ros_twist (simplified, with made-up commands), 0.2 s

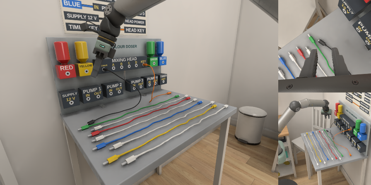R 677 215 205, 21 36 -91, 86 -51 0, 25. Camera 127 422 287, 77 -58 -28, -61 -79 -4

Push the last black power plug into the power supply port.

twist: {linear: {x: -0.011, y: 0.028, z: -0.090}, angular: {x: 0.00, y: -0.01, z: 0.67}}
gripper: {position: 0.025}
